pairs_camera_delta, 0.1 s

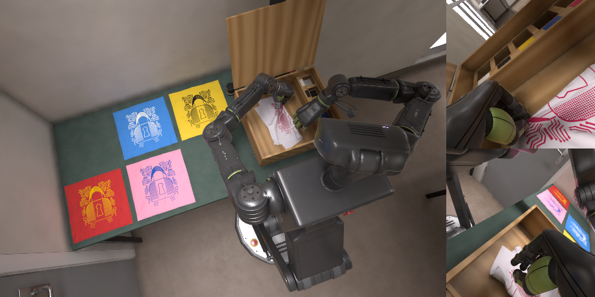R 335 -89 1154, 3 32 95, -83 54 -16, 3, tips 13 38 122, 24 55 127, 3 56 126, -13 57 122, -28 58 110. L 274 -217 1298, 4 33 94, -94 33 -8, 0, tips 15 -40 122, 22 -49 125, 3 -44 124, -12 -47 122, -28 -49 110. Base. Camera 1194, -3 -32 -95

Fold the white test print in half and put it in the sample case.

R: position x=-19 y=+8 z=+3 rotation rx=+0.4 ry=+1.3 rz=+2.5 grip=+39 thumb thumb_x=+1 thumb_y=-21 thumb_z=+0 index index_x=+0 index_y=+22 index_z=+0 middle middle_x=+0 middle_y=+15 middle_z=-1 ring ring_x=+0 ring_y=+15 ring_z=+0 little little_x=+0 little_y=+16 little_z=+0 | L: position x=+0 y=+0 z=+0 thumb thumb_x=+4 thumb_y=-29 thumb_z=-15 index index_x=-3 index_y=+16 index_z=-9 middle middle_x=+2 middle_y=+6 middle_z=-4 little little_x=+0 little_y=-1 little_z=+0 | base forward=+0 left=+0 turn_left=+0.0
